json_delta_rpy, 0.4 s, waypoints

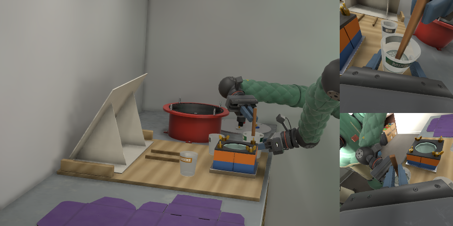R 597 -467 152, -18 91 -38, 98 19 0, 11. L 600 -449 51, 82 -47 -32, -50 -87 0, 67. Base. Camera 1301 1446 576, -20 -96 -21, -98 19 7

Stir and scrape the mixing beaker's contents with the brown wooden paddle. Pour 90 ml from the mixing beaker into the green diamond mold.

{"right": {"position": {"x": -0.5, "y": -0.3, "z": -4.9}, "rotation": {"roll": 0.1, "pitch": 0.2, "yaw": 0.4}, "grip": 0.00}, "left": {"position": {"x": -0.4, "y": -0.4, "z": 0.3}, "rotation": {"roll": 0.0, "pitch": 0.5, "yaw": 0.0}, "grip": 0.58}, "base": {"forward": 0.0, "left": 0.0, "turn_left": 0.1}}
